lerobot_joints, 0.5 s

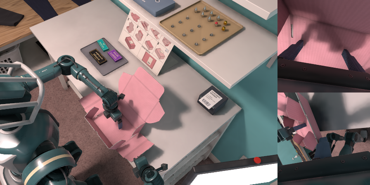R joints 52 90 -70 111 132 -57 10, 368 -301 871, 11 72 -69, -12 -68 -73, 0. L joints 81 10 -94 90 81 -85 81, 423 -27 815, 0 0 -100, 2 -100 0, 109. Torso joints 330. Base. Camera 138 -610 1965, 36 45 -81, 79 -62 0
{"right_j1.pos": 52.3, "right_j2.pos": 89.6, "right_j3.pos": -69.5, "right_j4.pos": 110.7, "right_j5.pos": 131.6, "right_j6.pos": -56.8, "right_j7.pos": 10.2, "right_grip.pos": 0, "left_j1.pos": 80.6, "left_j2.pos": 10.1, "left_j3.pos": -93.8, "left_j4.pos": 89.8, "left_j5.pos": 80.6, "left_j6.pos": -84.6, "left_j7.pos": 81.5, "left_grip.pos": 99, "t1.pos": 330.2, "forward.pos": 0.0, "left.pos": 0.0, "turn_left.pos": 0.0}

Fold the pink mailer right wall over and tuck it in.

{"right_j1.pos": 62.4, "right_j2.pos": 78.7, "right_j3.pos": -76.7, "right_j4.pos": 116.5, "right_j5.pos": 123.2, "right_j6.pos": -48.8, "right_j7.pos": 26.9, "right_grip.pos": 0, "left_j1.pos": 79.9, "left_j2.pos": 10.1, "left_j3.pos": -94.3, "left_j4.pos": 89.4, "left_j5.pos": 80.3, "left_j6.pos": -84.0, "left_j7.pos": 81.3, "left_grip.pos": 100, "t1.pos": 329.2, "forward.pos": 0.0, "left.pos": -0.1, "turn_left.pos": 0.0}
